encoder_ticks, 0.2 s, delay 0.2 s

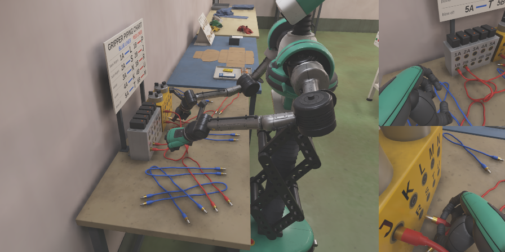R joints 30 -1 -38 69 -19 -91 140, 555 -82 35, 50 16 -85, -5 -98 -21, 2, tips 18 34 106, 18 57 108, 6 46 62, -11 44 55, -22 42 50. L joints 70 92 -91 111 107 -27 11, 433 322 180, -1 -50 -87, -100 3 -1, 13, tips 18 -27 106, 17 -67 108, 6 -43 74, -10 -40 66, -22 -39 59. Torso joints 390. Base. Camera 241 1202 818, 15 -84 -53, -99 -17 0
2392,2034,1613,2839,1829,1011,3641,2,18,34,106,18,57,108,6,46,62,-11,44,55,-22,42,50,2848,3093,1016,3310,3262,1746,2177,13,18,-27,106,17,-67,108,6,-43,74,-10,-40,66,-22,-39,59,390,0,0,2048

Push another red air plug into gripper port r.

2395,2043,1637,2848,1870,1019,3598,0,19,45,101,20,45,102,6,45,63,-11,44,56,-21,42,51,2848,3093,1016,3310,3263,1746,2177,13,18,-27,106,17,-67,108,6,-43,74,-10,-40,66,-22,-39,59,390,0,0,2048
